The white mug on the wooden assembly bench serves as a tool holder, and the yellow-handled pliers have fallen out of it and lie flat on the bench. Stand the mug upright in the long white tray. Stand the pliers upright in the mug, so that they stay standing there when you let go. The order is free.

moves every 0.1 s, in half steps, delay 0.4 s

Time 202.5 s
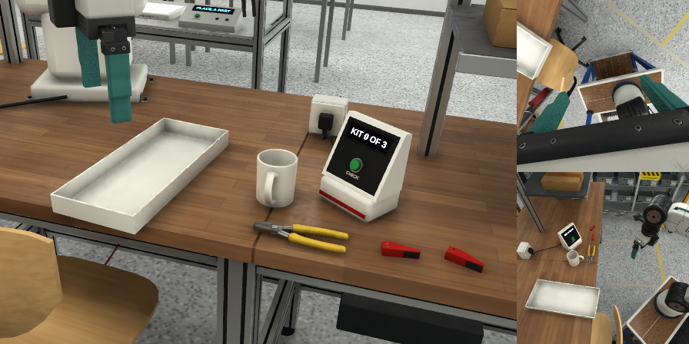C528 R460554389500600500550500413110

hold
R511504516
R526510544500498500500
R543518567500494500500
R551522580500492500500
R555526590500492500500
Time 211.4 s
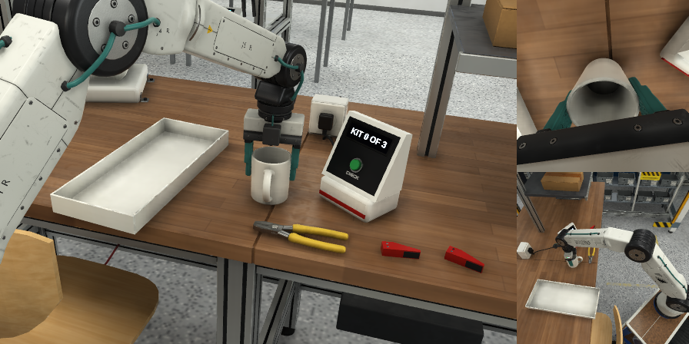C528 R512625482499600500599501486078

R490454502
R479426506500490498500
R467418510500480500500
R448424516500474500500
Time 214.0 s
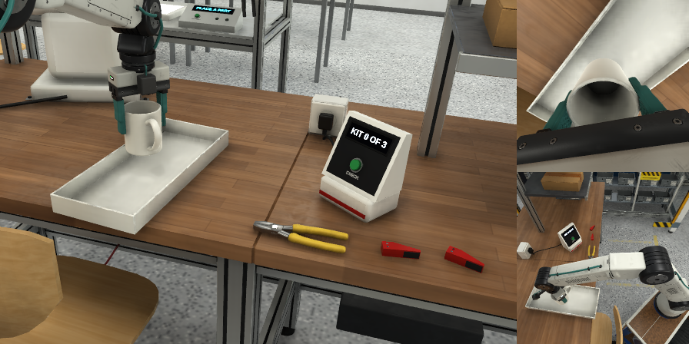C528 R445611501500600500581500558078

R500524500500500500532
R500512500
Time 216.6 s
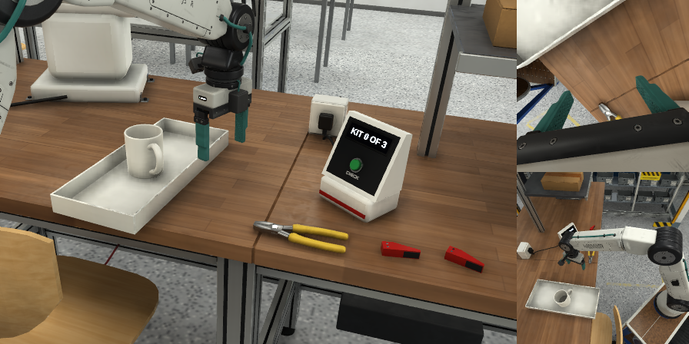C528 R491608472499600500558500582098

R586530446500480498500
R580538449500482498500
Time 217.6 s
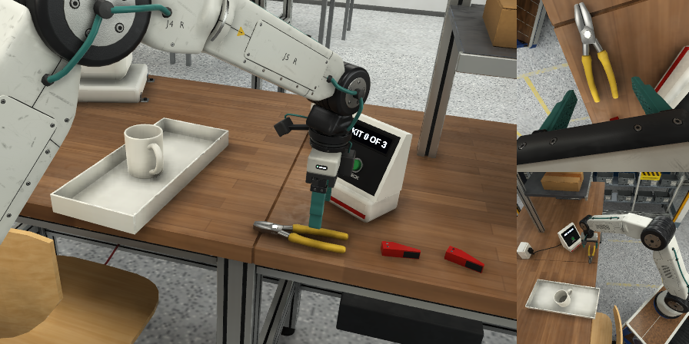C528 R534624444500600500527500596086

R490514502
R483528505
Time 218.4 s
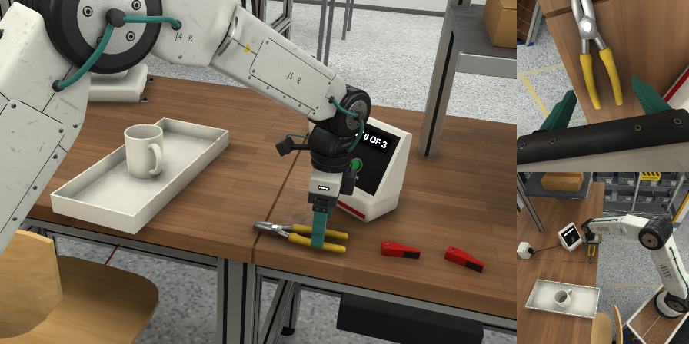C528 R534632443500600500526500596086

hold
R500498500500500498460
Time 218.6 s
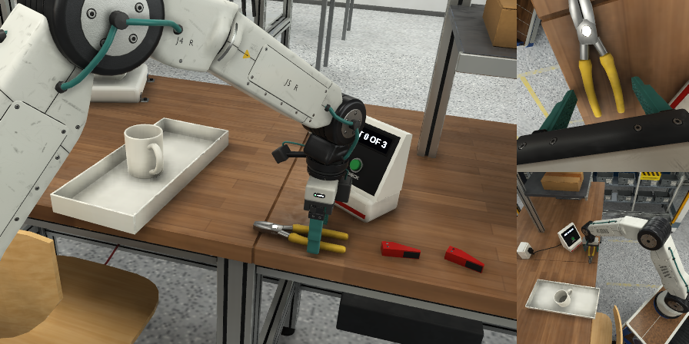C528 R533635444500600500526500596086

R500500500500500498460
R500500500500500500460
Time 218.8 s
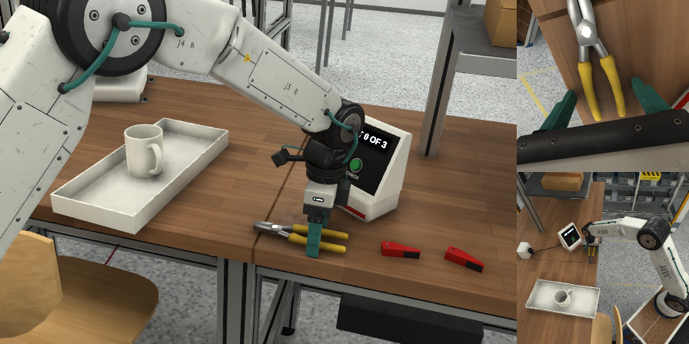C528 R533637444500600500526500596086

hold
R500500500
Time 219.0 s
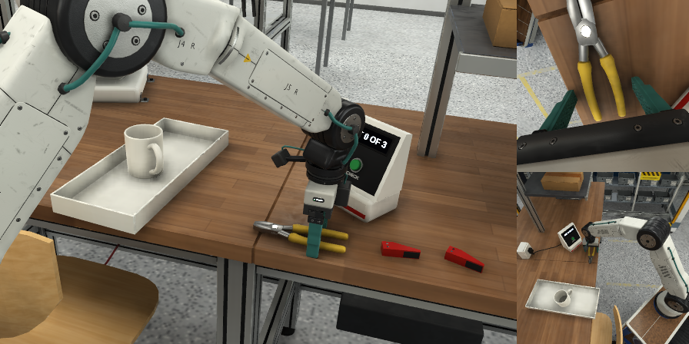C528 R533637444500600500526500596086

R500500500500500500460
R498500500500500500490
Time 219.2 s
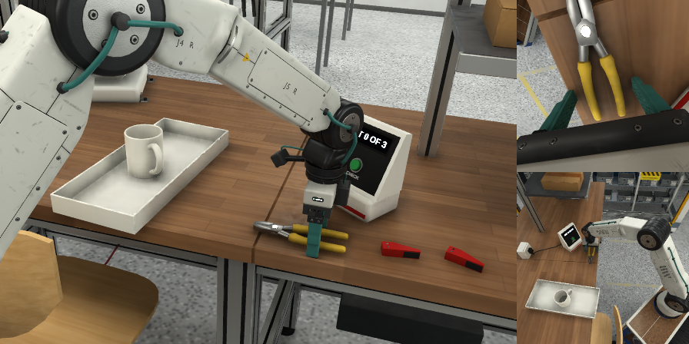C528 R533637444500600500526500596086

R498500500500500500490
R500500500500500500490
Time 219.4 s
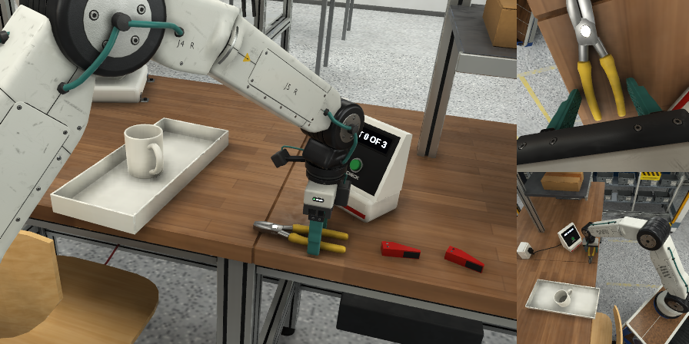C528 R533637444500600500526500596056

R500500500
hold
hold
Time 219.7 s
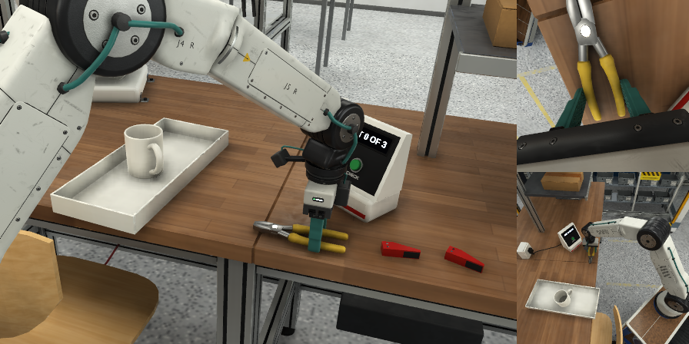C528 R533637444500600500526500596054

hold
R498478500
R498452502
R495424505501496494500
R491410508501492486500
R484402513504488475500
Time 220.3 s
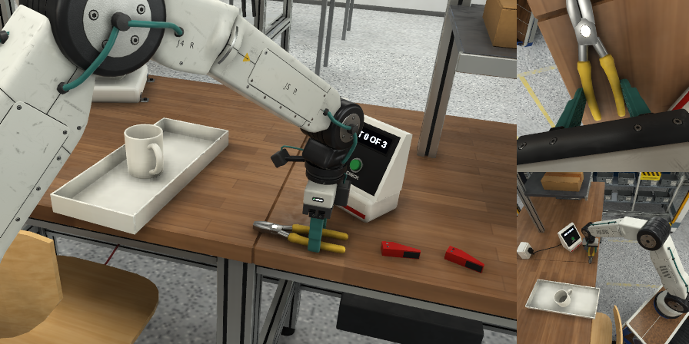C528 R533637444500600500526500596054

R477410520503486471500
R470414526503486469500
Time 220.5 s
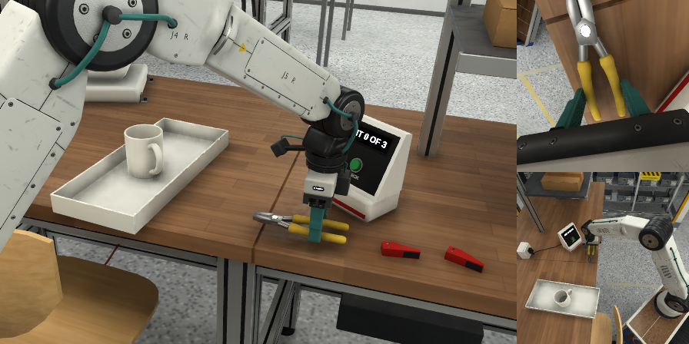C528 R533630444501600500526500597054

R463420531504486469500
R456424536504486469500
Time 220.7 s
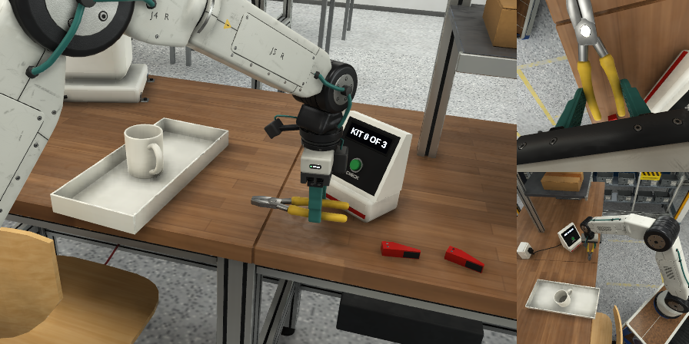C528 R532619445508600501522497597054

R450432540504486469500
R443440543504486469500
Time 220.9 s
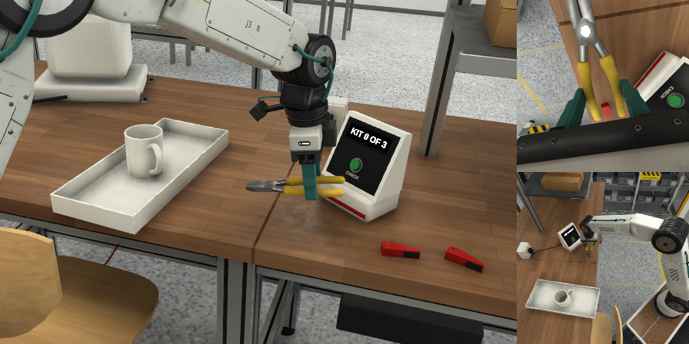C528 R529610448520598503516493598054

R439444546504484469500
R436452548504484469500
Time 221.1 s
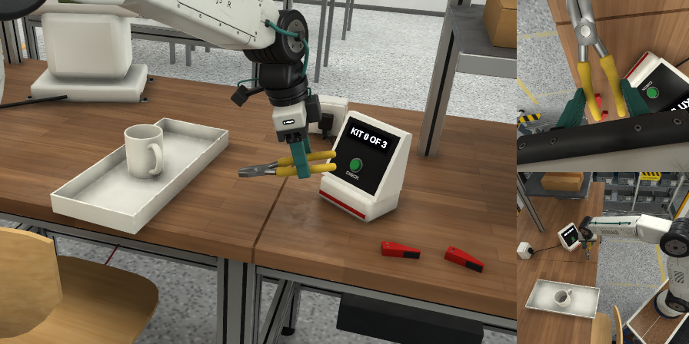C528 R524601451532595506510490599054

R434458551504486469500
R430464553504486469500
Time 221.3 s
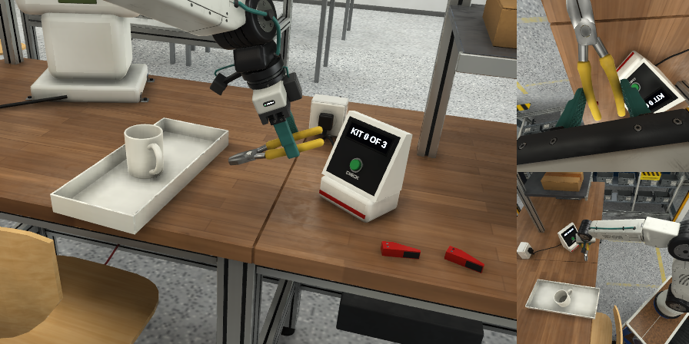C528 R519594456543590510503488599054

R428468554504486469500
R428472552504486467500
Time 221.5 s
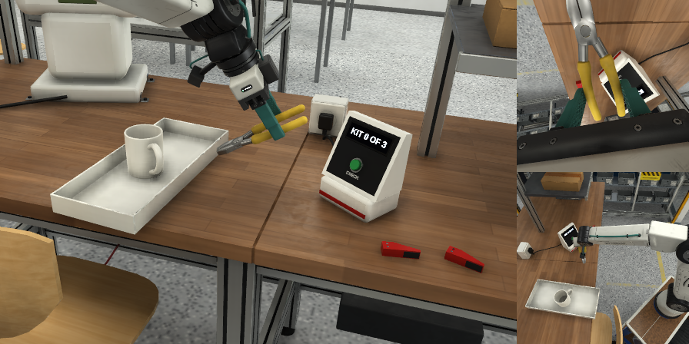C528 R513589460550585513497486599054

R426478554504484467500
R424482554504484469500
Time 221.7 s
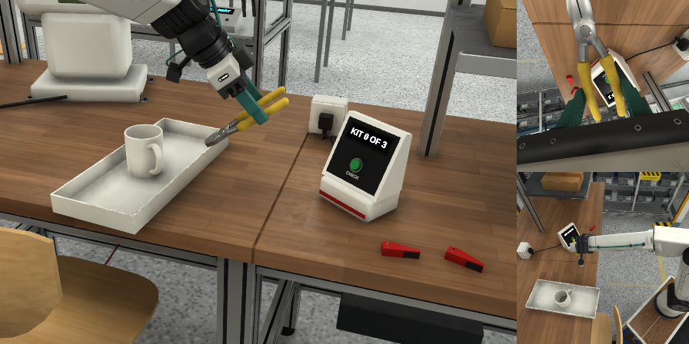C528 R504584467562576519488486598054

R424484554503486469500
R424488554503486469500
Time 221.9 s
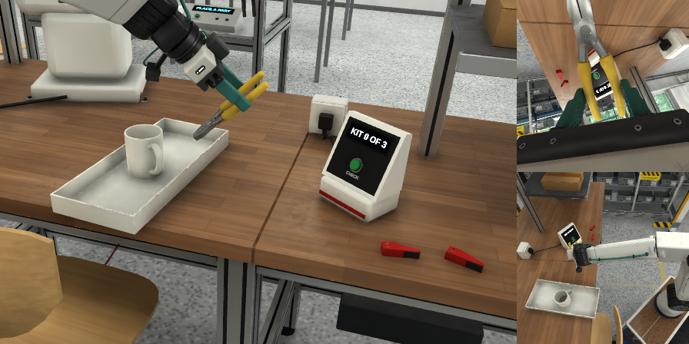C528 R496580473570568523481486597054

R424490554504484469500
R424494554504484467500
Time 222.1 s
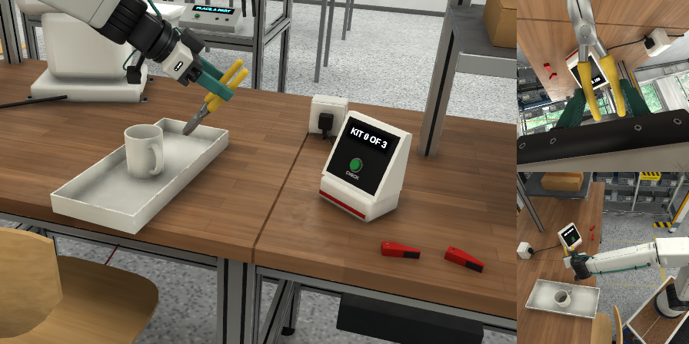C528 R488578479576558529473487596054

R426498552504486469500
R430502549505488473500
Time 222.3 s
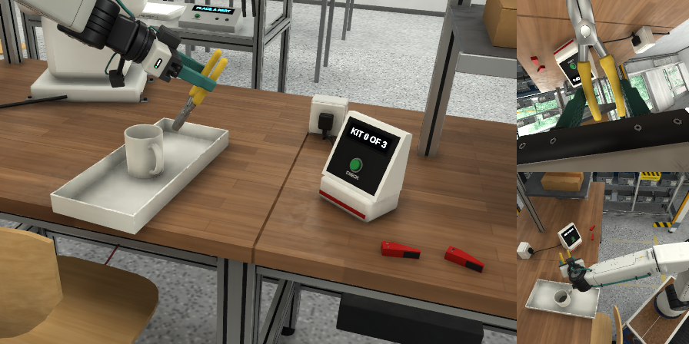C528 R479576485581548533467490594054

R435504544504488477500
R444508539501492484500
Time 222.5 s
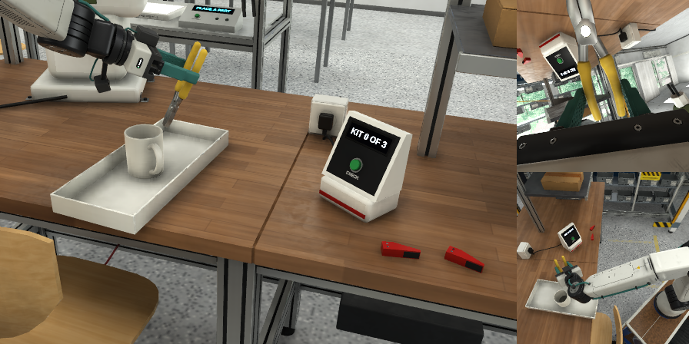C528 R473576489583540538462492592054

R456508528501496492500
R477504516
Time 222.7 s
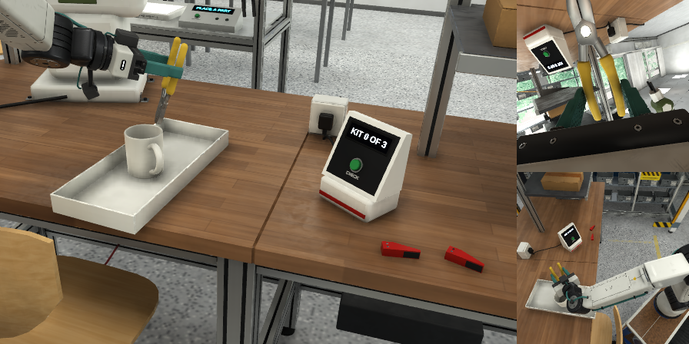C528 R462575497586527544455496589054

R492500503
hold
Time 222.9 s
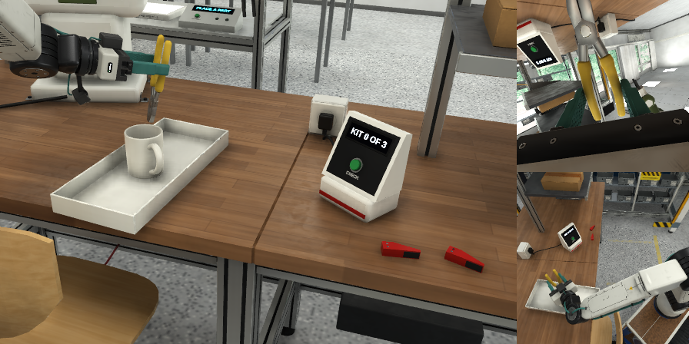C528 R457576500586521547452498588054

hold
R500522500
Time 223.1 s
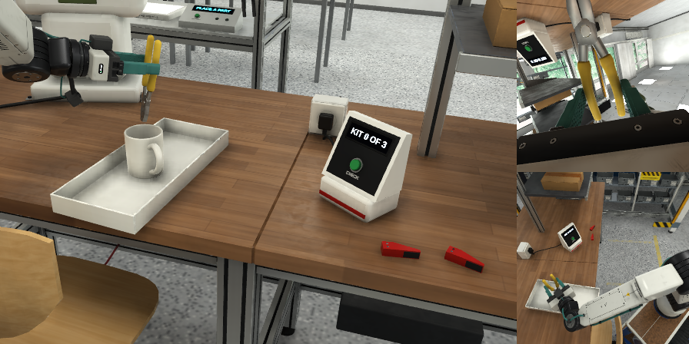C528 R451577504586518549451500587054

R500548500
R500564500
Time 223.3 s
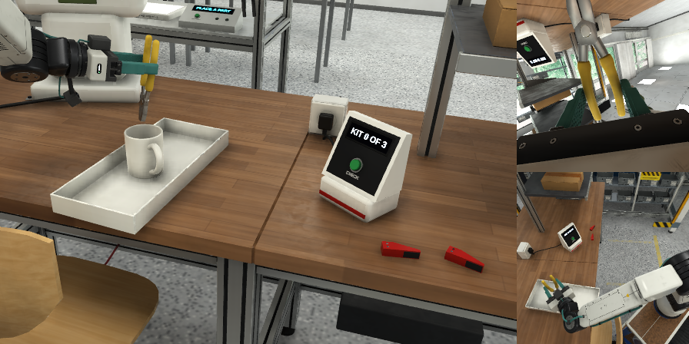C528 R451577504586518549451500587054

R500566500
R500566500
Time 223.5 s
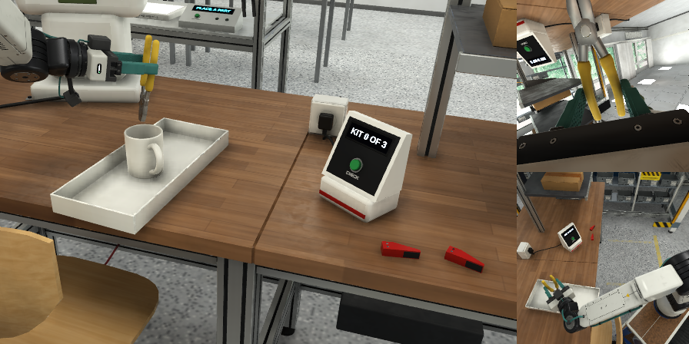C528 R451578504586518549451499587054

R500562500
R500554500
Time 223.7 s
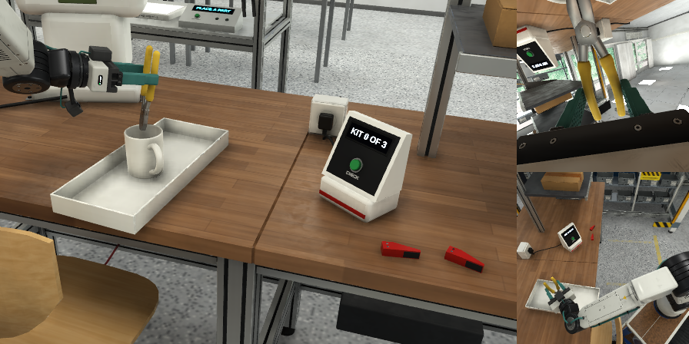C528 R451584504586518549451500587054

R500544500
R500532498
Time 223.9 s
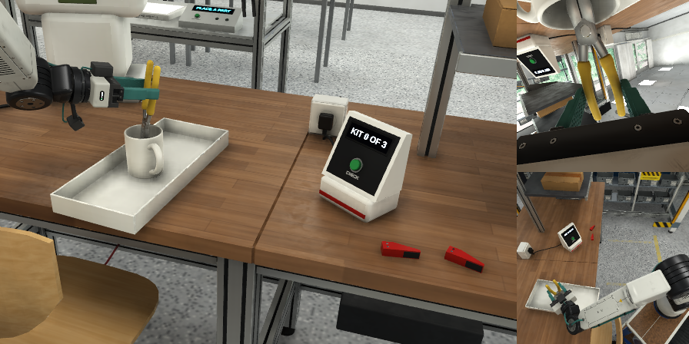C528 R451592505586518549451500587054

R500522498500500500540
R500510500
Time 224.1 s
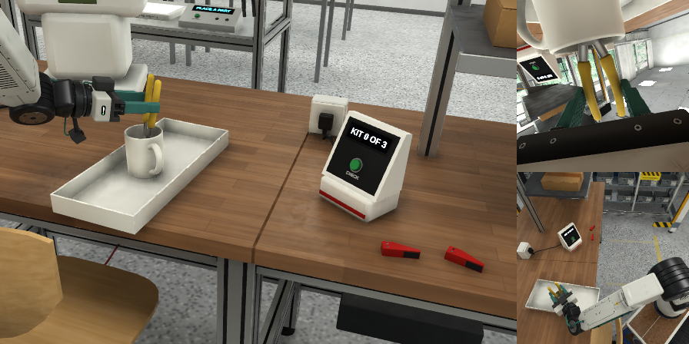C528 R451599505586518549451500587054

R500502500
hold
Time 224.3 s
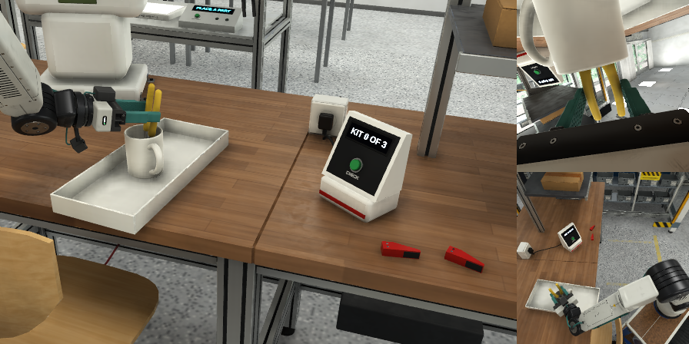C528 R451603505586518549451500587054

hold
hold
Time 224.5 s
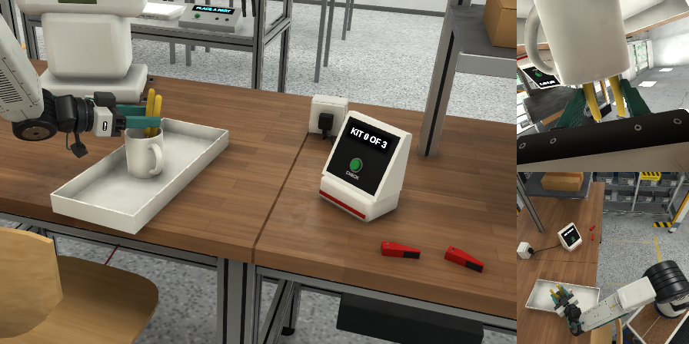C528 R451605504586518549451500587054

hold
hold
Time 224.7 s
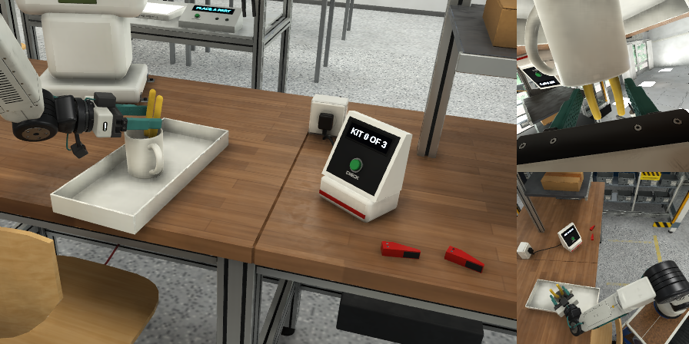C528 R451605504586518549451500587081

R482484489
R462464479
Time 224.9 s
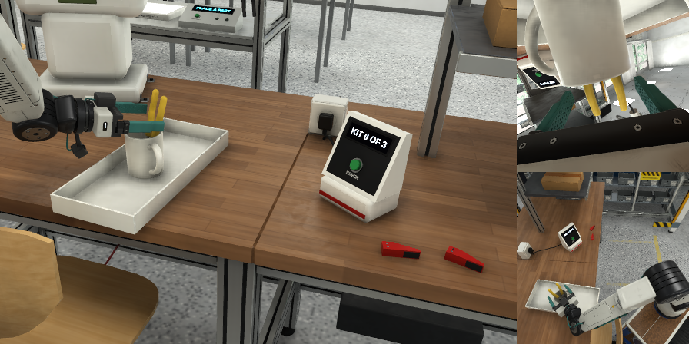C528 R451605504586518549451500587094

R452446472
R455438474
R462436479
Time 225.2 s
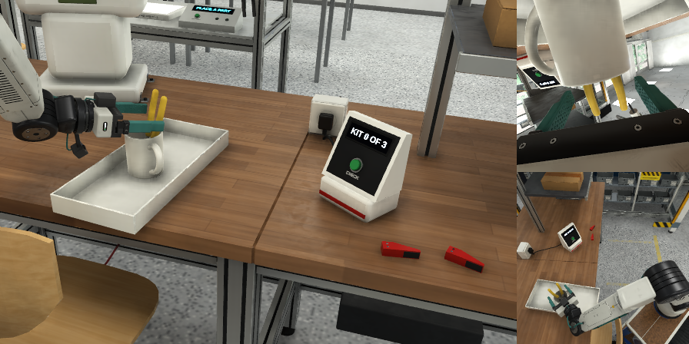C528 R451605504586518549451500587094

R470442483
R477448488
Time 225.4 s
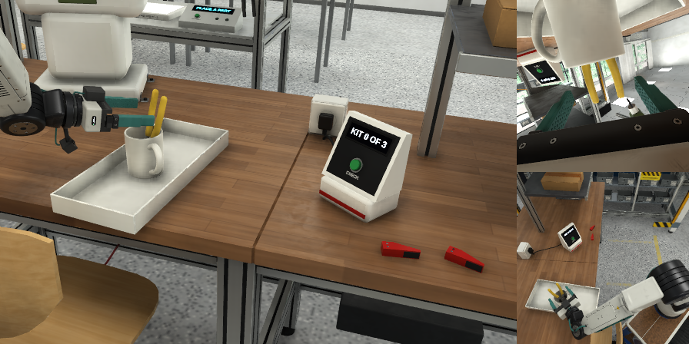C528 R445600501585518549450500587094

R484458491
R491476496
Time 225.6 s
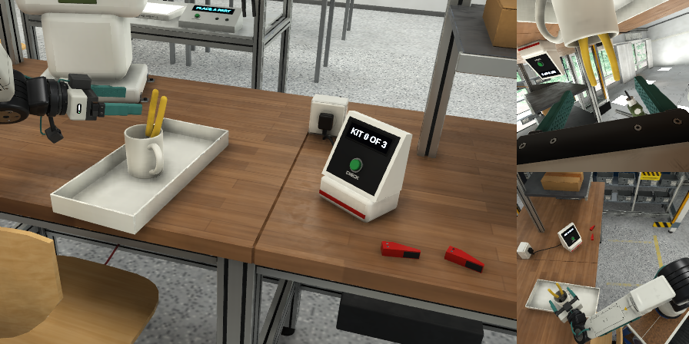C528 R440593498586517549450500587094

hold
hold
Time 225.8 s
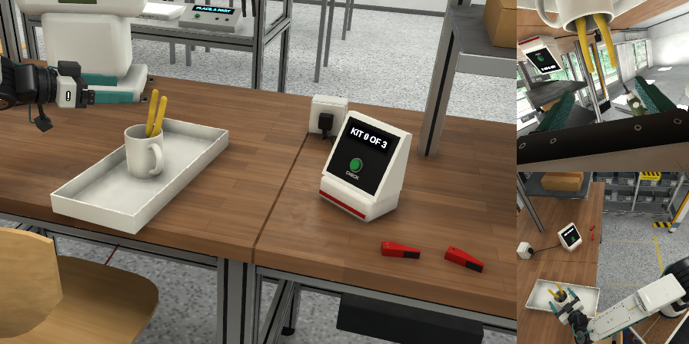C528 R437587497586518549451500587094

hold
hold
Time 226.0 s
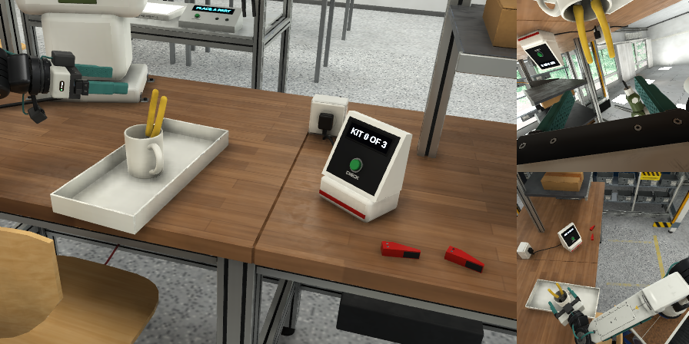C528 R436582496586518549451500587094

hold
hold
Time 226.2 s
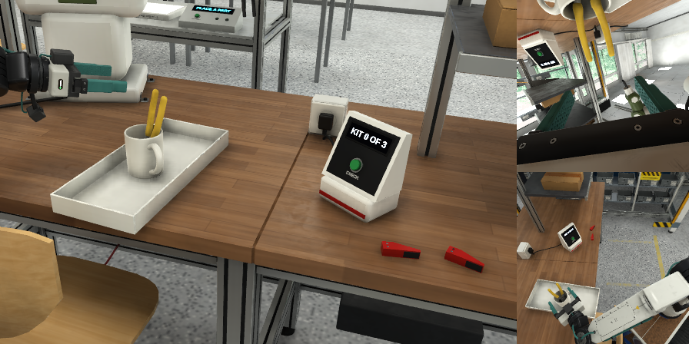C528 R436582496586518549451500587094

hold
hold
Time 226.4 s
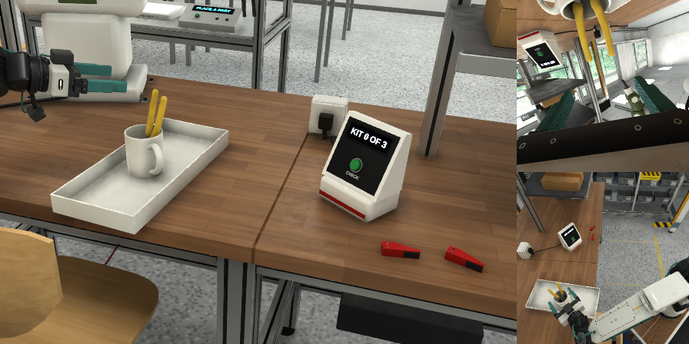C528 R436582496586518549451500587094

hold
hold
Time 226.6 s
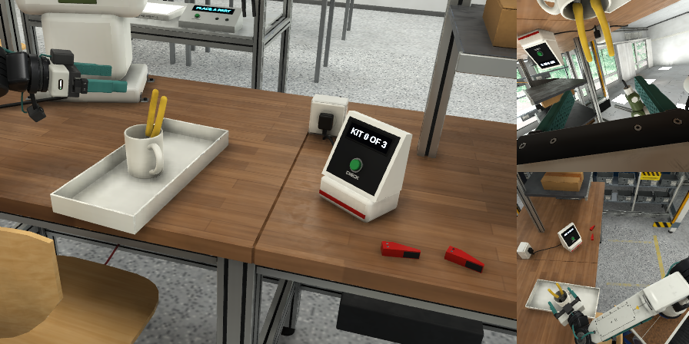C528 R436582496586518549451500587094

hold
hold
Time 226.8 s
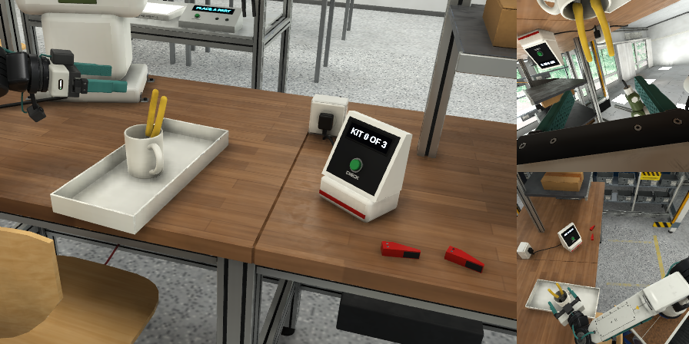C528 R436582496586518549451500587094

done
